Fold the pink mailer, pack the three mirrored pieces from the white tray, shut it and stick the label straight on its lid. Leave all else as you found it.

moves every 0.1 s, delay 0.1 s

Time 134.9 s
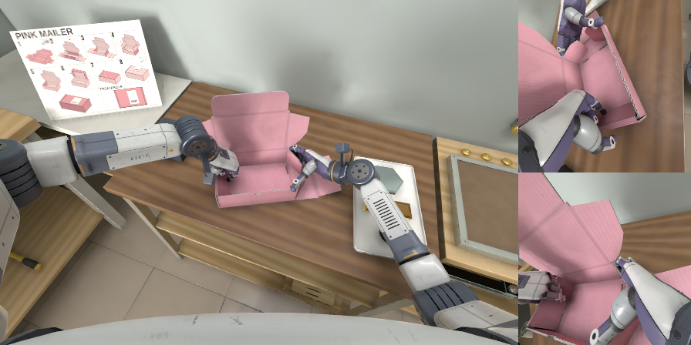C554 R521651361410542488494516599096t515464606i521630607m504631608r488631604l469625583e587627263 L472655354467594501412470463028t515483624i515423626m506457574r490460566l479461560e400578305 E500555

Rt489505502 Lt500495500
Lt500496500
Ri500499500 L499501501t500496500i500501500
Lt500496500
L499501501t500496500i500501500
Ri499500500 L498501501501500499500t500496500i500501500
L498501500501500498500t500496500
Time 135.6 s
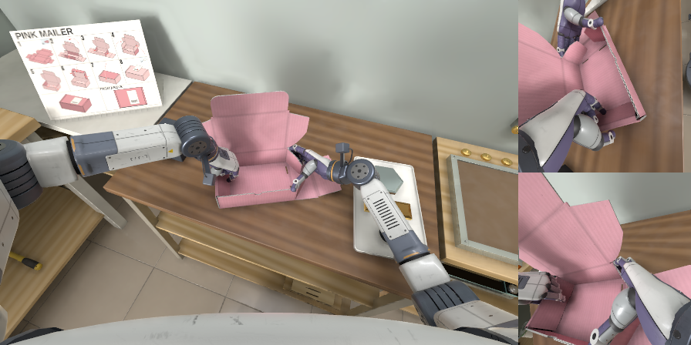C554 R521651361410542488494516599096t515463606i521629607m504631608r488631604l469625583e587627263 L472655354467594501412470463019t515473624i515423626m506456574r490460566l479461560e399578304 E500555

L498501500501500498500t500496500i500501500
Rt489505503 Lt500496500i500501500
L499501501
Rt490506503i500499501 Lt499497500i500501500
Lt500494498i501508499
Li501509499m500500498r500500499l500500498
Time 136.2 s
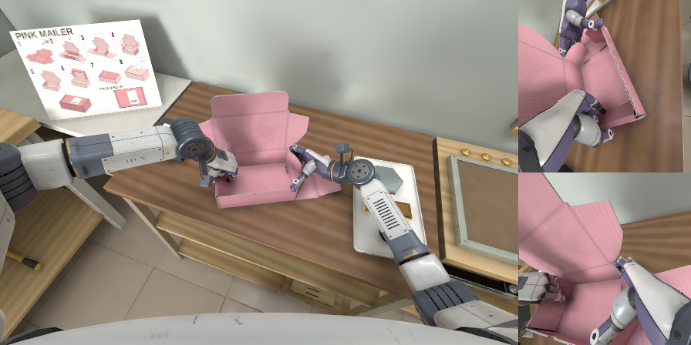C554 R521651361410542488494516599096t515464606i521630607m504631608r488631604l469625583e587627263 L472655353469595503412472462015t515469625i515422626m506456574r490460566l479461560e398579303 E500555

Lt501493498i501511499m500500497r500500498
Lt501492498r500500497l500500497
Lt501490497i501509498m500501497
Lt501488496i500509498r500499498l501499498
Lt501487496i500510498m500501497r500499498
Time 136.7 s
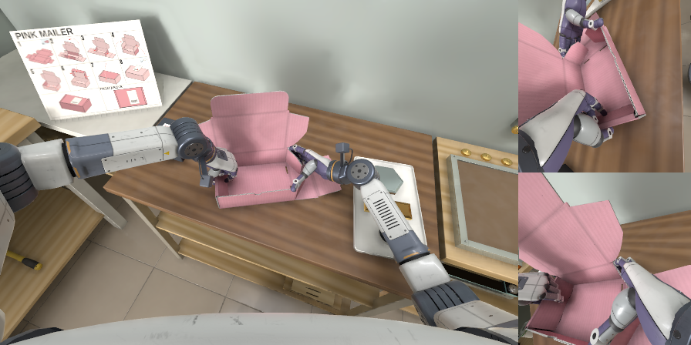C554 R521651361410542488494516599096t515464606i521630607m504631608r488631604l469625583e587627263 L472655353469595503412472462009t515466624i516428625m506456571r490460563l478461557e398579303 E500555

Lt502486496i501511498
Lt502485495i501512498l500500499
Lt502484495
Ri501499500 Lt502483494i501514497m500500499r500500499
Lt503482493i502515496
Rt490505503 Lt503481493i502516496m500500499l500500499
Rt490505504 Lt503480493i502517496m500500499r499499499
Lt503479492i502518495m500500499
Ri500500501 Lt503478492i502519495m500500499r500499499
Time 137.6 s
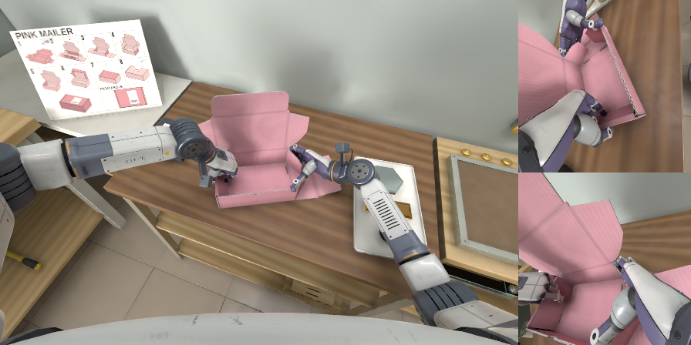C554 R521651361410542488494516599096t515464606i522629607m504631608r488631604l469625583e587627263 L472655353469595503411473463008t515465624i515429625m506456568r490459560l479460554e398579303 E500555

Rt490505503 Lt503477491i502521494m500500499r500500499
hold
Rm501499500 Lt504476490i503522493m500500499r500500499l500499499
Rt490504502 Lt504475489i504523493m500500499
Ri499498501 Lt504474489i504523493r500499499
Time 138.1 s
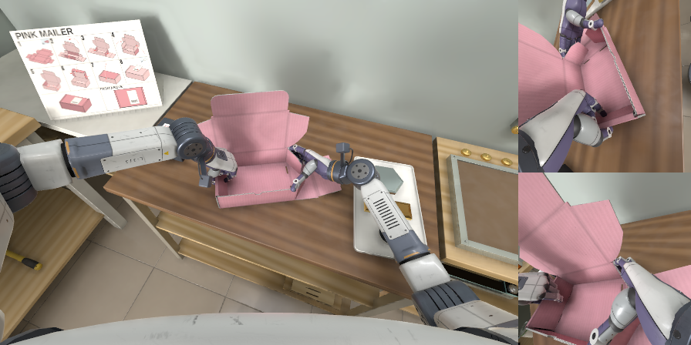C554 R521651361410542488494516599096t515464607i521631607m504631608r488631604l469625583e587627263 L471655353470595503411473463007t515465624i515430625m506456566r490458559l478460554e398579303 E500555

Lt505473488i504523493m500500499
Lt504472487i503524492r500500499l501500499
Lt504471486m500500499r500500499
Lt503479491i502516495
Rm500500501 L504501501498499503500t501494498i501503499m500500501l500500501
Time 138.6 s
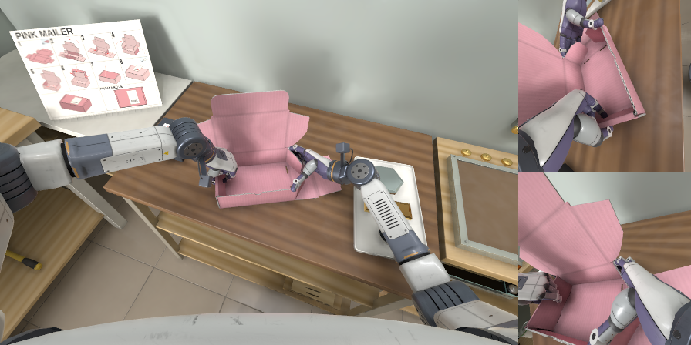C554 R521651361410542488494516599096t515464606i521630607m504630608r488631604l469625583e587627263 L471655354469595503411472463004t516464623i515435624m506455564r490458558l479459552e398579303 E500555

L505501501498499505500t500502500i501496500r500500501
Rt489505502 L505500501t500504500i500494501
L503500501499500501500
Ri500499501 L502502501t501500500i500499501
Rm500500499 L501503501i500504500
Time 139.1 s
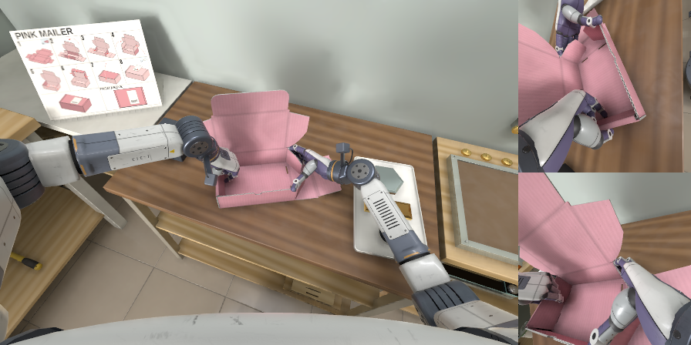C555 R521651361410542488494516599096t515463606i521630607m504631609r488631604l469625583e587627263 L472655354465594501413468462012t515469624i516430625m506455565r490458559l478459553e400578305 E500555

L501503500t501497500
L501503500
Ri501498501
L501502501t502496499
Rt490505503 Lt502495499
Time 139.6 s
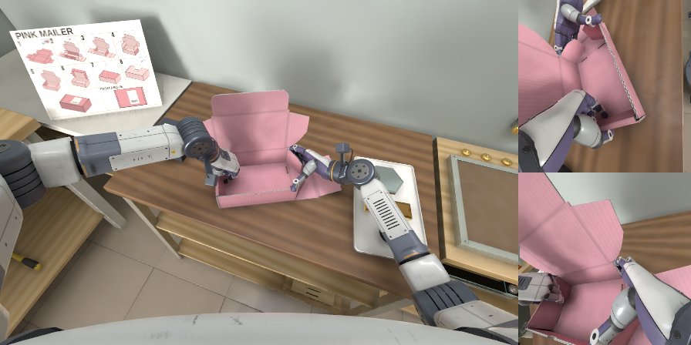C554 R521651361410542488494516599096t515463606i521630607m504631608r488631604l469625583e587627263 L472656354465594501413468462010t515469624i516434625m506455565r490458559l478459553e401579305 E500555

hold
Lt500501500i499502501m500502509r500502507l501502506
Ri500498502
Lt500502500i500503500m500501507
Lt500499500i500502499
Rt490505503 Lt502482495i503516495m500499499r500500499l500500499
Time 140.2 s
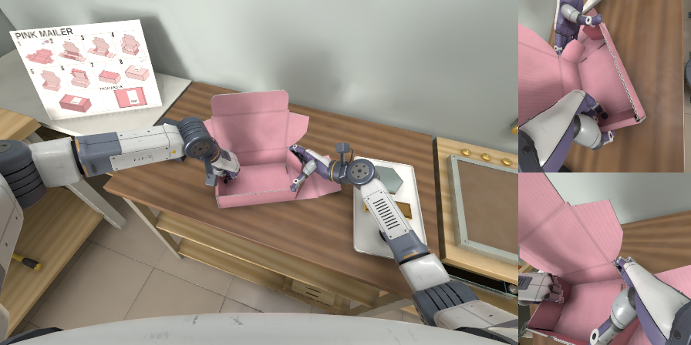C554 R521651361410542488494516599096t515464606i521630607m504631608r488631604l469625583e587627263 L472656354465594501413468463012t515473624i515435626m506457574r490460565l479461559e401579305 E500555

L499501500t504468488i505528488m500500497r500500497l500500497
Ri500498501 Lt505461482i506535483
Lt505464483i506532484m500500497r500500497l501499497
L500501501t505464482i504521489m500500497r500499498l501499498
Li504520489m500500497r500500497l501499498
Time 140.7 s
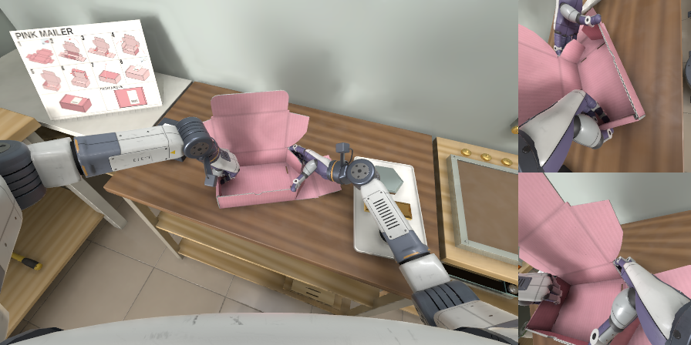C554 R521651361410542488494516599096t515464606i521629607m504631608r488631604l469625583e587627263 L472656354465594501413468463000t515467623i517447622m506457570r490459562l479461556e401579305 E500555

Lt505466483m500500497r500499497l500500498
L500502501t505467484m500500497l500500498
L499502501m500500497r500499497l500500498
hold
Lt506467483m500500497r499499498l500499498
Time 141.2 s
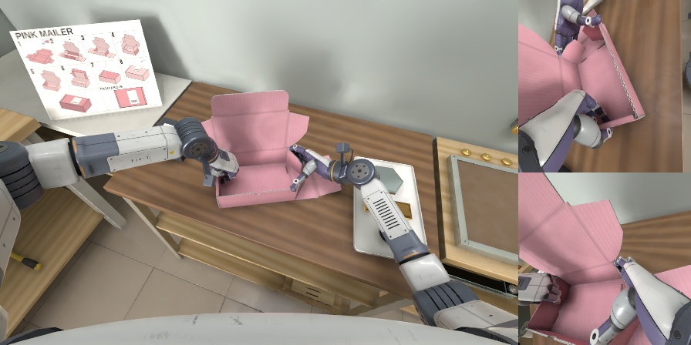C554 R521651361410542488494516599096t515464606i521630607m504631608r488631604l469625583e587627263 L472656354466594501412469463000t515466623i517446622m507455567r490458558l479460553e400579304 E500555

hold
Ri499499501
L499501501500499500500t506471486i503517492m500500497r500500499l500499499
L498497500503500493500t505477491i502511496
L497495500505501486500t504481493i500507498
Rt490505503i500499501 L497496500506502484500t503485495i499503499
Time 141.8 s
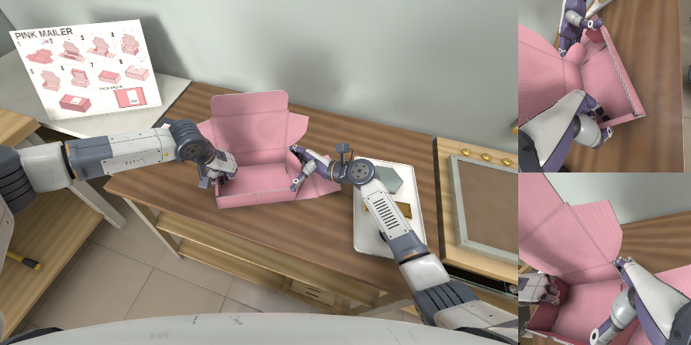C555 R521651361410542488494516599096t515464606i521630607m504631608r488631604l469625583e587627263 L472655353476597505409479463002t516467623i517447623m506453564r490457556l478458550e395580300 E500555

L496499501506502486500t503486496i499500500
L497504501504501490500t503487496i500497501
L497509501502500494500t502488496i499496501
L498513501t501489496
Rm500499501 L498517500t499490497i500502499
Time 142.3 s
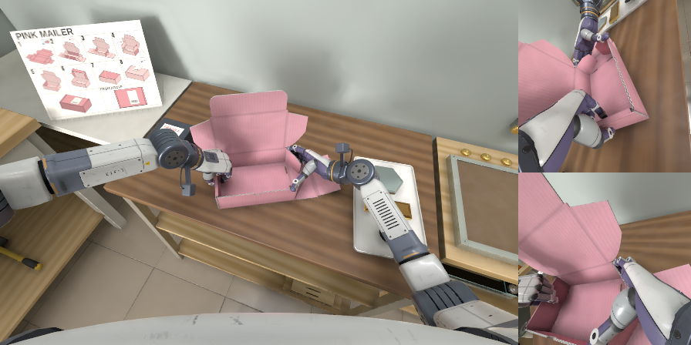C554 R521651361410542488494516599096t515464607i521630607m504631607r488631604l469625583e587627263 L472655354491599512407496464006t517469624i516444623m507453562r490457556l478458550e390582296 E500555

Rt490504502i500498501 L497519500499500499500
L496520499t500489497i501502499
L495520499
Rt490503501m499499501 L495517499t501488497i500499500
L495512498499500498500
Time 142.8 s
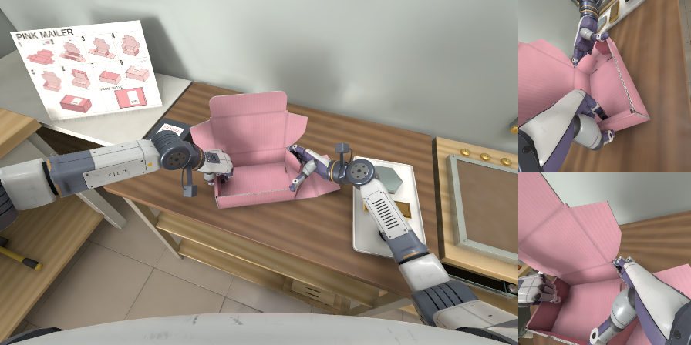C554 R521651361410542488494515599096t515465607i521630607m504631608r488631604l469625583e587627264 L472656355491599513407496465008t515473624i517446622m507455559r490457556l478458550e391583296 E500555

Ri501498501 L495506498499500497500
Rm500498501 L495503498499500496500
L496501499500500496500
Rm500499500
Ri500499500 L498503500
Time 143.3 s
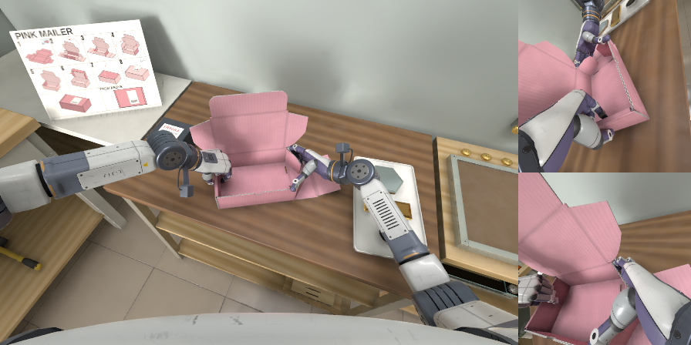C554 R521651361410542488495516599096t515464606i521629607m504630609r488631604l469625583e587627263 L472655354494599513406499465006t515470624i517445623m506453562r490457556l478458550e389583294 E500555

Rt490503501 Li500501500e499498500
Rm501500500
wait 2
Ri500500501
Rt489504502 Lm500501501
L498502500500500498500t501495499i499495501m500502503r500501502l500501501
L497500500501500496500t501505500i499485502m500503508r500502507l501501503
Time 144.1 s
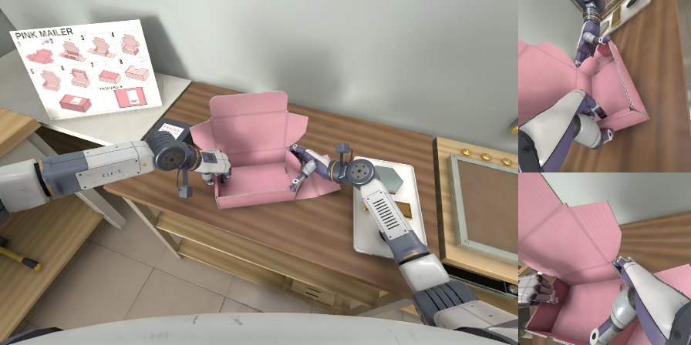C554 R521651361410542488495516599096t515464606i521630607m504630608r488631604l469625583e587627263 L472655354495599513406500465006t514470624i517446623m506453562r490457556l478458550e389582294 E500555

L497499500t500512500i498480502r500502506l501503506
L498499501t501513500i499484502m500501507l501502507
L498498501t500509500i499491501m500500505r500500502
L499494501m500500505r500500502
Ri499500500 L500488501m499500506r500500502l500500502
